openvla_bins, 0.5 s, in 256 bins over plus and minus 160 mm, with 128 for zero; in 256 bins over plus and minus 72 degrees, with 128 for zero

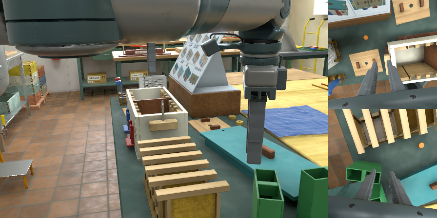R 167 80 574, 3 96 29, 22 -29 93, 35. L -47 -155 1184, 3 96 29, 19 28 -94, 25. Base. Camera 393, -3 -96 -29

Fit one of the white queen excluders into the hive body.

128 128 128 128 128 128 71 125 107 221 129 128 128 49 128 128 128
